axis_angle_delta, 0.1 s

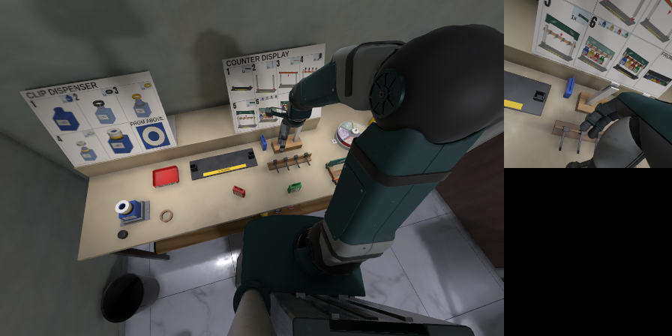R 427 81 206, -46 13 -88, 87 -13 -47, 44, tips 15 17 124, 24 77 125, 7 77 125. Base. Head 2 62. Camera 4 176 804, 47 2 -88, 4 -100 0

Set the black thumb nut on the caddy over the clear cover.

position: -2.9 5.8 0.4; rotation: -0.05 0.09 0.99 10.6; gripper: 4.5; thumb: 0.0 0.0 0.0; index: 0.0 0.0 0.0; middle: 0.0 0.0 0.0
base: 0.0 0.0 0.0
